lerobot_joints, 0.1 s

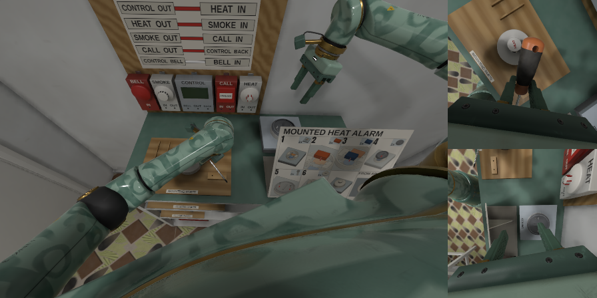R joints 75 79 -72 100 -115 105 -90, 405 -424 1161, 3 22 -98, 98 -21 -2, 62. L joints 48 -8 -77 81 68 -126 -39, 396 -87 989, 33 12 -94, 34 -94 0, 27. Torso joints 488. Base. Camera 91 -28 1512, 50 -21 -84, -38 -92 0
{"right_j1.pos": 75.2, "right_j2.pos": 78.8, "right_j3.pos": -71.5, "right_j4.pos": 99.9, "right_j5.pos": -114.7, "right_j6.pos": 104.8, "right_j7.pos": -90.4, "right_grip.pos": 57, "left_j1.pos": 48.2, "left_j2.pos": -8.1, "left_j3.pos": -76.7, "left_j4.pos": 80.7, "left_j5.pos": 67.8, "left_j6.pos": -126.4, "left_j7.pos": -39.4, "left_grip.pos": 24, "t1.pos": 488.0, "forward.pos": 0.0, "left.pos": 0.0, "turn_left.pos": 0.0}

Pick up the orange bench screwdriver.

{"right_j1.pos": 76.1, "right_j2.pos": 75.4, "right_j3.pos": -71.2, "right_j4.pos": 97.3, "right_j5.pos": -112.8, "right_j6.pos": 106.2, "right_j7.pos": -97.2, "right_grip.pos": 57, "left_j1.pos": 52.2, "left_j2.pos": -9.2, "left_j3.pos": -82.8, "left_j4.pos": 81.3, "left_j5.pos": 59.9, "left_j6.pos": -115.6, "left_j7.pos": -55.0, "left_grip.pos": 0, "t1.pos": 488.0, "forward.pos": 0.0, "left.pos": -0.1, "turn_left.pos": 0.0}
